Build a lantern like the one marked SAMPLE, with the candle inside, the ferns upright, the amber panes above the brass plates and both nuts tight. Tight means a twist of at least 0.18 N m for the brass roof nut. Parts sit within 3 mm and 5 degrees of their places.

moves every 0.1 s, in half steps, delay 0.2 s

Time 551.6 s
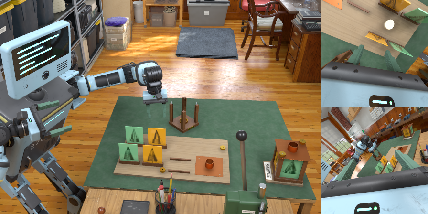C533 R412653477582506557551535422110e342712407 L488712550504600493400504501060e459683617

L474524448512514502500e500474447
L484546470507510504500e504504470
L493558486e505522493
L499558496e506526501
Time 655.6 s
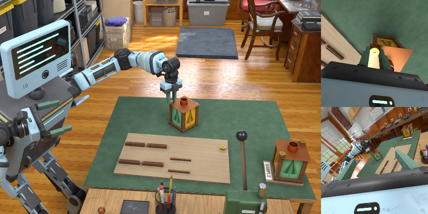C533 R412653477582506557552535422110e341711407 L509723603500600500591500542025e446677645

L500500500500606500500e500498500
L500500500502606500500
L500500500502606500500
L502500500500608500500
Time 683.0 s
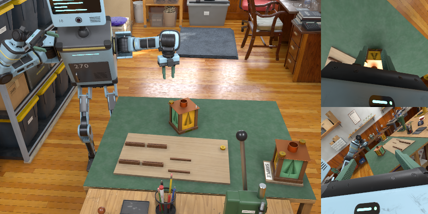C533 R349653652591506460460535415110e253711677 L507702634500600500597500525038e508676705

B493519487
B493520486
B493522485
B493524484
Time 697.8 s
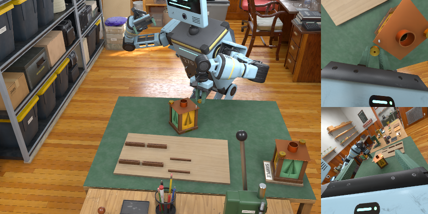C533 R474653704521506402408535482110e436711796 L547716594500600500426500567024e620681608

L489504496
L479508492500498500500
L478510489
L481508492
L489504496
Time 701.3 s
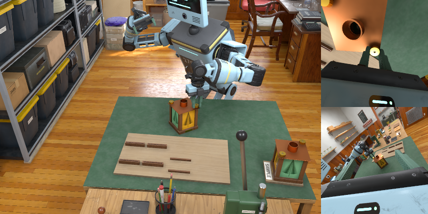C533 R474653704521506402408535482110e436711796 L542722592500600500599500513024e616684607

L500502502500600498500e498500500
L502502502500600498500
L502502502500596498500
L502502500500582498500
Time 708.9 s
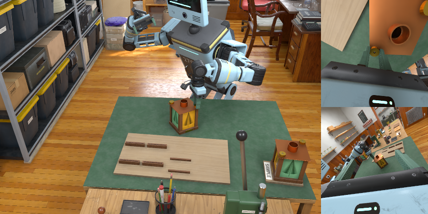C533 R474653704521506403408535482110e437711796 L543722592500600500493500600025e616684607

L498500502498608500500
L498500502498608500500
L498500502500606500500
L498502502500606500500
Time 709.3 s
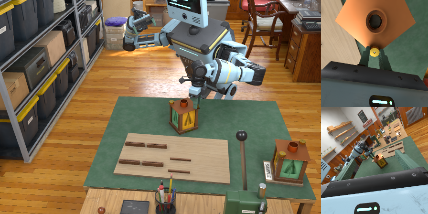C533 R474653704521506402408535482110e436711795 L542722592500600500567500574025e616684607

L500500502500606500500e502498500
L500500502500606500500
L500500502500608500500
L500500502500606500500
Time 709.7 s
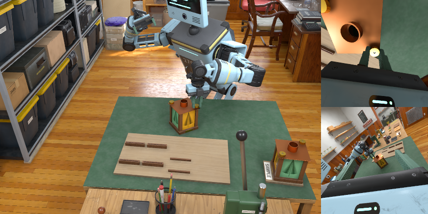C533 R474653704521506403408535482110e437711796 L543722592500600500600500504025e616685607

L500500502498606500500
L500500502498606500500e496500499
L500500502500588498500
L500500502500574498500
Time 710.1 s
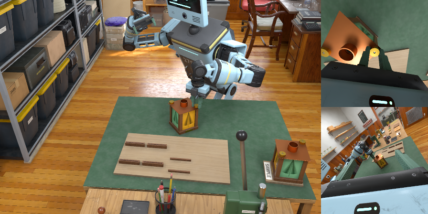C533 R474653704521506403408535482110e437711796 L542722592499600500572500431025e616686606

L500500502498564500500
L500500502498544500500e499510496
L500500502500518500500
hold
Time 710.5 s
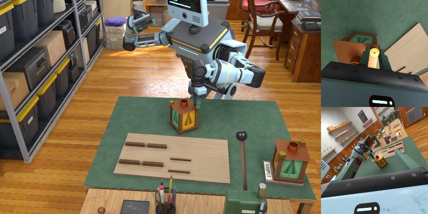C533 R474653704521506402408535482110e437711796 L542722592500600500526500404025e615687606

hold
L500500500500500500510
L500500500500500500508
L500500500500498500500
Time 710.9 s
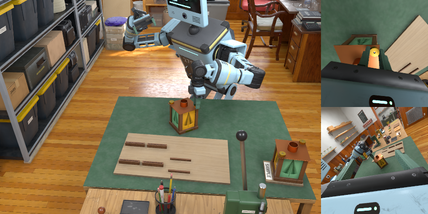C533 R474653704521506403408535482110e437711796 L542722592500600500522500402025e615687606

L500500500500468500500
L500500500500426500500
L500500500500400500500
L500500500500394500500
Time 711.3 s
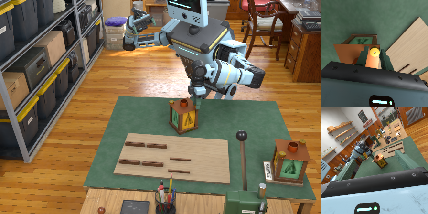C533 R474653704521506402408535482110e437711796 L542723592500600500539500408033e615687606

L500500500500392500500
L500500500500394500500e502496498
L500500500502394500500
L500500500502394502500
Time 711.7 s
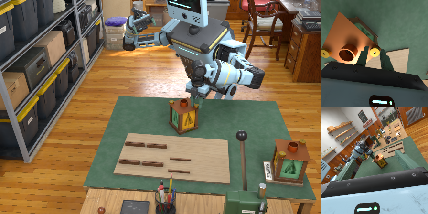C533 R474653704521506403408535482110e437711796 L542723592500600500593500464033e615687606

L500500500500392502500e502498498
L500500500500394500500
L500500500500394500500
L500502500500394500500e502494500
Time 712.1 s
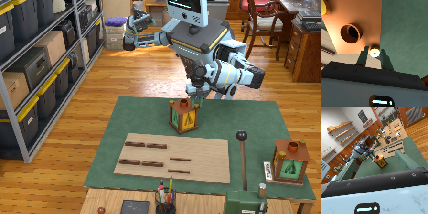C533 R474653704521506403408535482110e437711796 L542722592500600500591500541033e615687606

L500500500500394500500
L500498500500394502500
L500502500500394502500
Re498500500 L500500500500392500500e502494500
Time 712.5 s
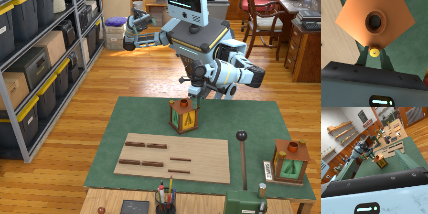C533 R474653704521506402408535482110e437711797 L542723592500600500534500594033e615686606

L500500500502394500500
L500498500500396502500
L500500500500394500500
L500500500500392500500
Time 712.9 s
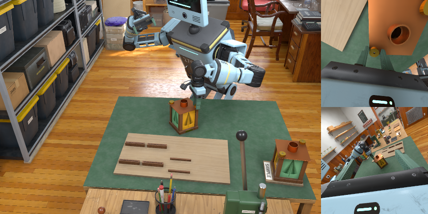C533 R474653704521506402408535482110e437711796 L542723592500600500455500590033e616686606

L500500500500394500500e500494502
L500500500500394500500
L500500500500394502500
L500500500500394502500
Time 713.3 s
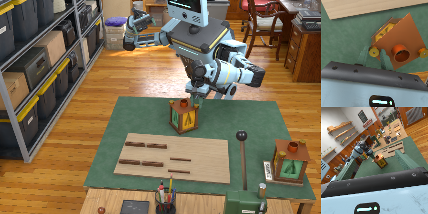C533 R474653704521506402408535482110e437711796 L542723592500600500405500530033e615685606

L500500500500392500500e500492502
L500500500502392500500
L500498500502394500500
L500500500500394500500
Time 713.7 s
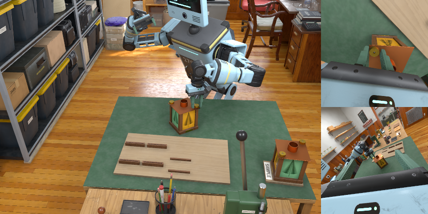C533 R474653704521506403408535482110e437711796 L542723592500600500412500452033e616685607

L500500500500394500500
L500500500500396500500e504488503
L500500500500426500500
L500500500500468500500
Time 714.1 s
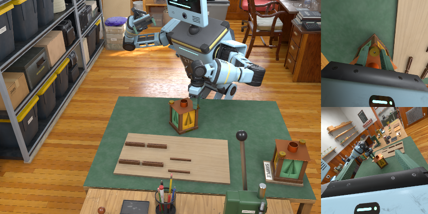C533 R474653704521506403408535482110e437711796 L542722592500600500474500404033e616684607

hold
L500500500500500500467
hold
hold
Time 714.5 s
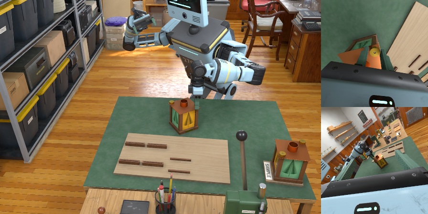C533 R474653704521506403408535482110e437711796 L542723592501600500497500400032e616683607

hold
hold
hold
L500498500500544500500
L500498500500590500500e500500500
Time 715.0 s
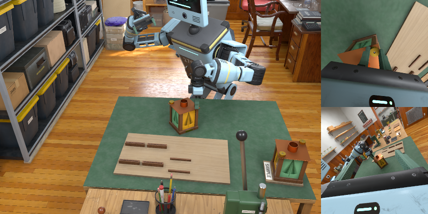C533 R474653704521506403408535482110e437711796 L542723592501600500497500400024e616683607

L500498500500604500500
L500498500500604500500
L500498500500606500500e498500500
L500498500500606500500
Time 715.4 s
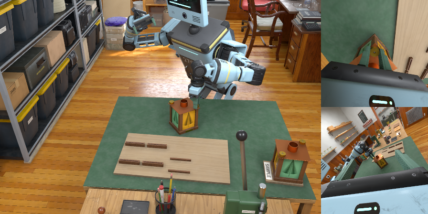C533 R474653704521506403408535482110e437711796 L542723592500600500439500421024e616684607

L500498500500606500500
L500498500498606500500
L500498500498608500500e500494502
L500498500500608500500
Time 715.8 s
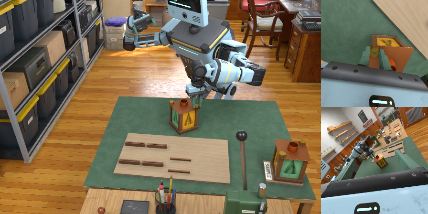C533 R474653704521506403408535482110e437711796 L542723592500600500401500488024e616685607

L500498500500606498500
L500500500500606498500
L500500502500608500500
L500500502498606500500
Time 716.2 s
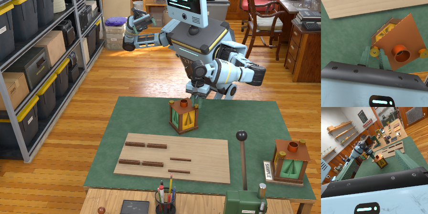C533 R474653704521506402408535482110e436711796 L543723592500600500423500564024e616685607

L500500502498606500500e500498500
L500500502500606500500
L498500502500608498500
L498500502500608498500
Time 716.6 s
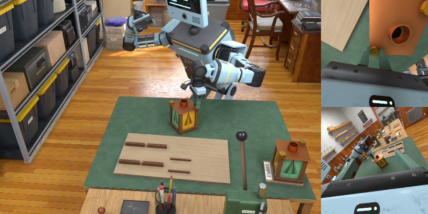C533 R474653704521506403408535482110e437711796 L543723592500600500492500600024e616685607

L498500502500606500500e498500500
L498500502500606500500
L498500502500606500500
L498500502500608500500
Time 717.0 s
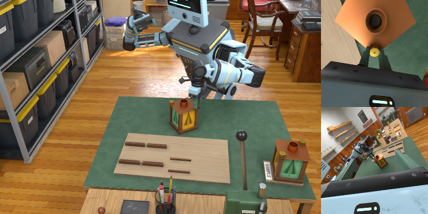C533 R474653704521506403408535482110e437711796 L543723592500600500567500575024e616686606

L500500502500608500500e502500502
L500500502500606500500
L498500502500606500500
L498500502500606500500
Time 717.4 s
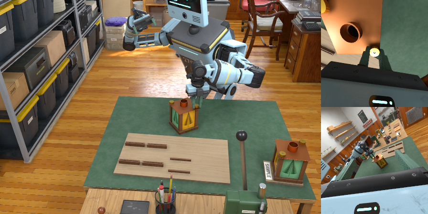C533 R474653704521506403408535482110e437711796 L543723592500600500600500503024e615686606

L500500502500608500500e500500498
L500500502500608500500
L500500502500608500500
L500500502498598500500
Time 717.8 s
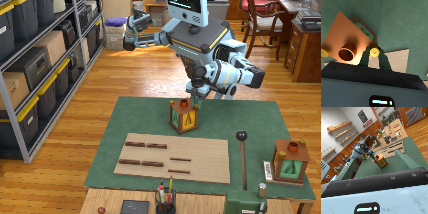C533 R474653704521506403408535482110e437711796 L542723592500600500572500430024e615687606

L500500500498560500500
L500500500500522500500
hold
hold
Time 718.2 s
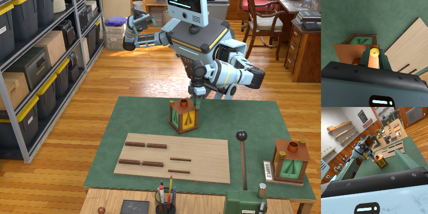C533 R474653704521506403408535482110e437711796 L542723592500600500523500403024e615688606

L500500500500500500510
L500500500500500500509
hold
hold
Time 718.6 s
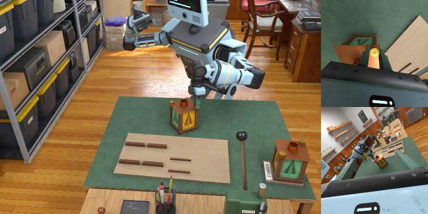C533 R474653704521506402408535482110e437711796 L542723592500600500522500402033e615688606

L500500500500492500500
L500498500500456500500
L500498500500416500500
L500500500500396500500
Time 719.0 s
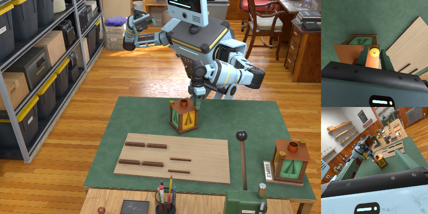C533 R474653704521506402408535482110e437711796 L542723592500600500535500406033e615688606

L500500500500394500500e500494500
L500500500500394500500
L500500500500392502500
L500502500502394502500
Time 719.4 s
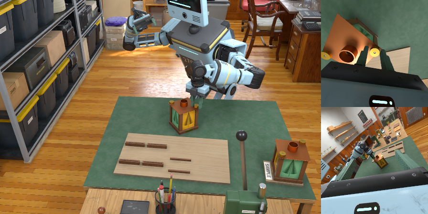C533 R474653704521506403408535482110e437711797 L542722592500600500591500460033e615687606

Re498500500 L500500500502394500500e502494500
L500500500500394500500
L500498500500394500500
L500498500500392502500
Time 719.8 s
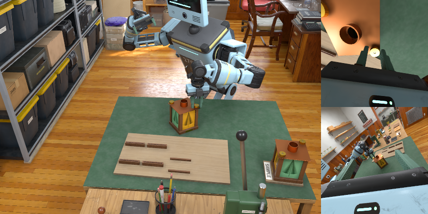C533 R474653704521506403408535482110e437711797 L542723592500600500593500537033e615687606

L500502500500394500500e502496498
Re499504496 L500502500500394500500
L500500500500394502500e504494503
L500500500500394502500
